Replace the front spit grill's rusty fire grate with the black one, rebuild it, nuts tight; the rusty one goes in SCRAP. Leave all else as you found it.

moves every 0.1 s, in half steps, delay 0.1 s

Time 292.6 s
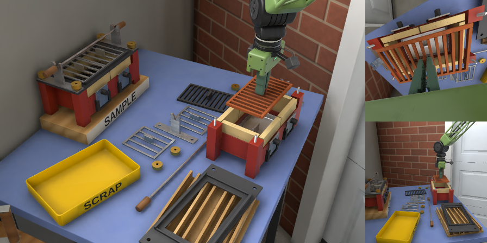C537 R554664491500600500444500417005e574534400

hold
hold
B500500501
B500500511
B500500527
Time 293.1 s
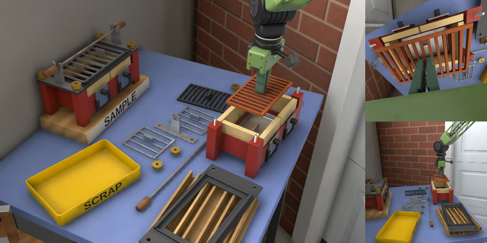C537 R553663491500600500444500417005e574533399

B500500537
B499500535
B500500520
hold
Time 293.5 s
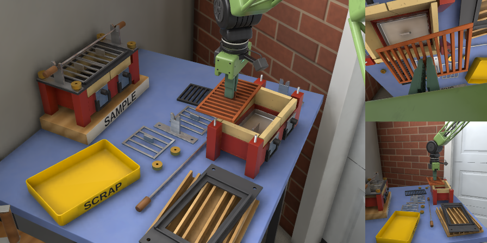C537 R533663485500600500452500412005e562533396

hold
hold
hold
hold
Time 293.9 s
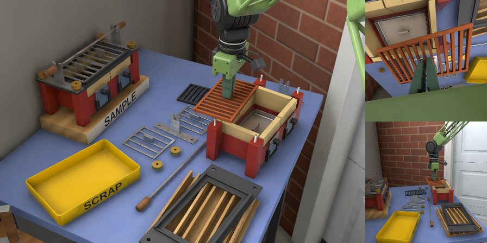C537 R531663485500600500452500412005e561533395

hold
R487498493
R471498487500502500500
R446500476500506500500
R424502467500508500500
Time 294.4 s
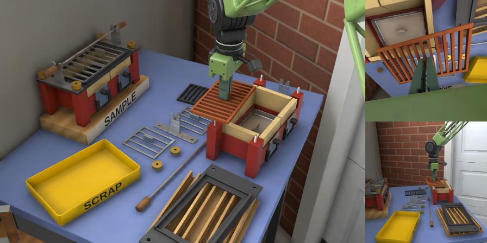C537 R529663484500600500452500412005e559533395

R407502459500508500500
R401502456500510500500
R398506456500510500500
R401514456500510500500
